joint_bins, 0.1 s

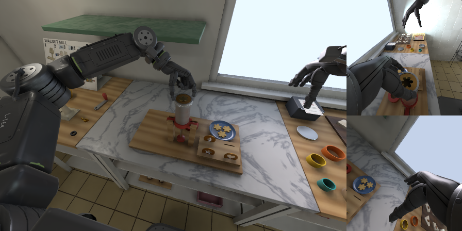R joints 142 57 -122 113 90 -69 54, 508 -239 1139, 0 0 -100, 100 0 0, 81, tips 13 -10 103, 18 89 104, 3 90 105, -11 90 102, -24 88 86. L joints 95 43 -84 88 132 -69 -7, 494 76 1081, -48 -28 -83, -51 86 0, 40, tips 13 -3 105, 12 -75 105, 5 -37 62, -8 -34 53, -18 -33 48. Torso joints 688. Base. Head 14 46. Camera 132 20 1360, 68 17 -72, 25 -97 0

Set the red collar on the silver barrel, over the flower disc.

128 128 128 128 128 128 128 255 128 128 128 128 128 128 128 128 128 128 128 128 128 128 128 129 127 128 127 128 127 129 138 128 130 128 129 125 128 128 128 128 128 128 129 129 128 129 128 128 128 128 128 128
